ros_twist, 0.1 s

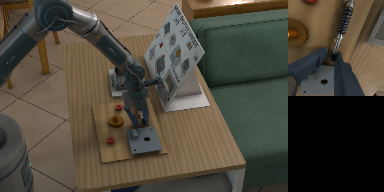R 614 123 27, 17 0 -99, 98 6 17, 25. Base. Camera 442 -1268 1239, 10 78 -61, 99 -13 -2

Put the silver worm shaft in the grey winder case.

twist: {linear: {x: 0.001, y: -0.004, z: 0.005}, angular: {x: 0.00, y: 0.00, z: 0.00}}
gripper: {position: 0.000}
cmd_vel: {linear: {x: 0.000, y: 0.000}, angular: {z: 0.00}}
